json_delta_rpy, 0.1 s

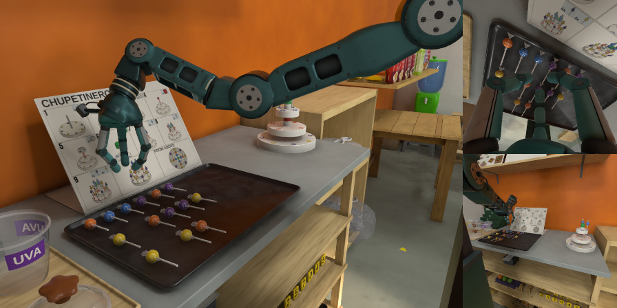R 672 71 950, 0 0 -100, -40 -92 0, 29, tips 0 -23 152, 20 11 153, -20 11 152. Base. Camera 211 733 1237, 28 -90 -33, -95 -30 -1

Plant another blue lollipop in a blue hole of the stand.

{"arm": {"position": {"x": 0.8, "y": 0.1, "z": -7.3}, "rotation": {"roll": 1.2, "pitch": -0.4, "yaw": 0.2}}}
